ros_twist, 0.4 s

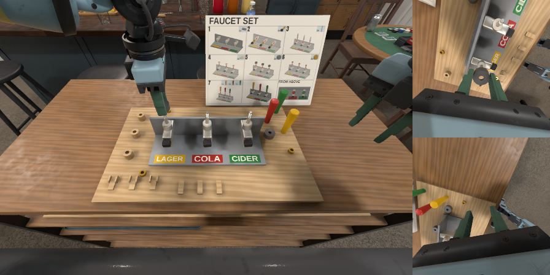R 405 -324 194, 0 0 -100, -86 -50 0, 40. L 496 106 178, 1 0 -100, -99 -12 -1, 34. Base. Head 0 51. Camera 185 0 436, 63 0 -78, 0 -100 0

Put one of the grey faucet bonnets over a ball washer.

right_twist: {linear: {x: 0.000, y: 0.000, z: 0.000}, angular: {x: 0.00, y: 0.00, z: 0.00}}
right_gripper: {position: 0.040}
left_twist: {linear: {x: -0.002, y: 0.001, z: -0.040}, angular: {x: 0.00, y: 0.00, z: 0.02}}
left_gripper: {position: 0.000}
cmd_vel: {linear: {x: 0.000, y: 0.000}, angular: {z: 0.000}}
head: {pan: 0.00, tilt: 0.00}
